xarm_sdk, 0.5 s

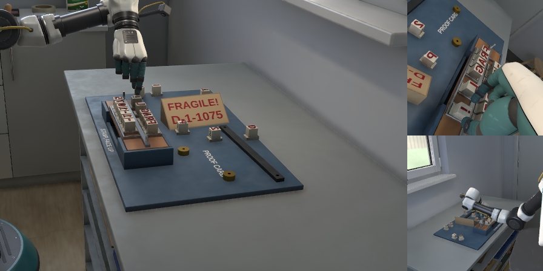R 469 -480 109, -1 1 -100, -20 -98 0, 14, tips 15 27 124, 15 66 125, 7 45 65, -10 41 57, -22 41 51. Base. Camera 1 -1655 548, 45 79 -41, 88 -47 5
arm.set_servo_cartesian([469.1, -480.4, 109.3, -179.8, 0.4, -11.7])
arm.set_gripper_position(125)
arm.move_thumb(15.1, 26.5, 124.2)
arm.move_index(14.8, 66.4, 125.5)
arm.move_middle(6.8, 44.9, 64.9)
arm.move_ring(-10.1, 41.2, 57.3)
arm.move_little(-22.3, 41.3, 51.4)
base.move(0.0, 0.0, 0.0)

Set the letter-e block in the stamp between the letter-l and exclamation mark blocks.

arm.set_servo_cartesian([468.8, -480.9, 114.4, -179.8, 0.4, -11.7])
arm.set_gripper_position(118)
arm.move_thumb(15.0, 27.1, 124.2)
arm.move_index(14.5, 66.7, 125.5)
arm.move_middle(5.9, 43.2, 73.2)
arm.move_ring(-10.1, 40.6, 63.3)
arm.move_little(-21.5, 38.9, 59.5)
